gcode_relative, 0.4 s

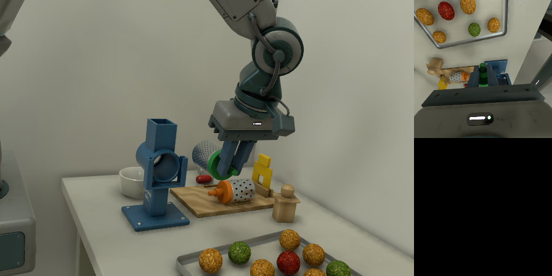R 472 -162 171, 2 34 -94, -100 5 0, 17. Camera 95 -673 374, 52 82 -24, 86 -50 12

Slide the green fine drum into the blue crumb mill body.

G91 G1 X-33.9 Y10.0 Z-23.9 A0.6 B-0.1 C0.6 S0.4
